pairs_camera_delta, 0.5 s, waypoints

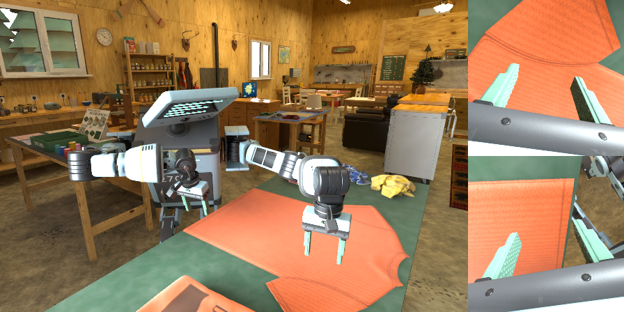R -135 196 1017, 13 86 50, -90 -11 42, 70. L 235 258 725, 1 96 29, -90 -12 42, 70. Base. Camera 1374, -2 -96 -29

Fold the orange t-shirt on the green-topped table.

R: position x=+0 y=+0 z=+0 rotation rx=+0.0 ry=+0.0 rz=+0.0 | L: position x=-1 y=+0 z=+0 rotation rx=-0.1 ry=+0.0 rz=+0.0 | base forward=+6 left=+47 turn_left=-10.8
